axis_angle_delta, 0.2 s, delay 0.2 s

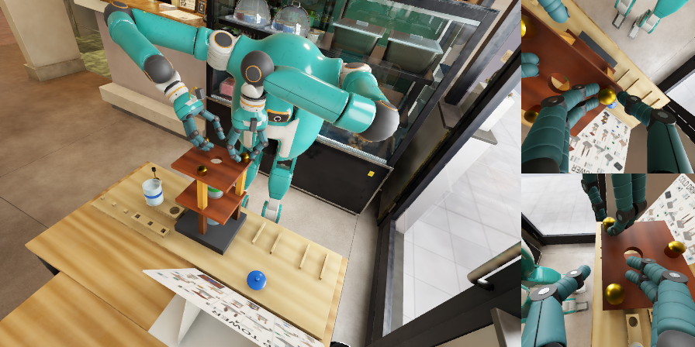R 374 -123 334, 16 76 -64, 98 -19 1, 50, tips 0 -34 146, 12 34 146, -12 33 147. L 399 -20 335, 0 0 -100, -47 89 0, 25, tips 0 21 146, 12 -20 146, -12 -21 147. Base. Camera 923 95 751, -74 -9 -67, -25 96 15

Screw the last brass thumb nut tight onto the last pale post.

right position: -0.1 0.0 -0.2; rotation: -0.06 1.00 0.02 0.7; gripper: 5.0; thumb: 0.0 0.0 0.0; index: 0.0 0.0 0.0; middle: 0.0 -0.1 0.0
left position: -0.1 -0.1 0.0; rotation: 0.00 0.00 1.00 49.1; gripper: 2.8; thumb: 0.0 0.2 0.0; index: 0.0 -0.1 0.0; middle: 0.0 -0.1 0.0
base: 0.0 0.0 0.0
